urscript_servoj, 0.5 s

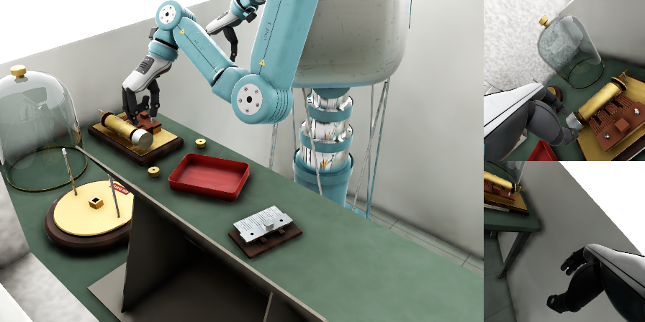R joints -2 13 -43 134 -22 -91 39, 323 -89 95, 0 0 -100, 100 0 0, 55, tips 15 12 124, 21 82 126, 4 82 125. L joints 13 24 -26 123 -14 -114 80, 401 284 100, 0 0 -100, -50 -87 0, 19, tips 15 -24 125, 16 -71 126, 6 -43 74. Torso joints 310. Base. Camera -24 1139 617, 19 -80 -57, -98 -22 -1
servoj([-0.0373, 0.2202, -0.7462, 2.3411, -0.3892, -1.5877, 0.6781]) # right
rq_move(110) # right
set_thumb([0.015, 0.012, 0.124]) # right
set_index([0.021, 0.082, 0.126]) # right
set_middle([0.004, 0.082, 0.125]) # right
servoj([0.2243, 0.4197, -0.4523, 2.1382, -0.2472, -1.9868, 1.4015]) # left
rq_move(205) # left
set_thumb([0.015, -0.024, 0.125]) # left
set_index([0.016, -0.071, 0.126]) # left
set_middle([0.006, -0.043, 0.074]) # left
set_torso([0.310])
set_base([0.000, 0.000, 0.0000])

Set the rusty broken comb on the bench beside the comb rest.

servoj([-0.0373, 0.2203, -0.7457, 2.3412, -0.3883, -1.5875, 0.6781]) # right
rq_move(108) # right
set_thumb([0.015, 0.011, 0.124]) # right
set_index([0.021, 0.083, 0.126]) # right
servoj([0.3284, 0.2316, -0.5272, 1.9872, -0.3817, -2.0017, 1.3737]) # left
rq_move(228) # left
set_thumb([0.015, -0.030, 0.123]) # left
set_index([0.016, -0.063, 0.124]) # left
set_base([0.000, 0.000, 0.0001])
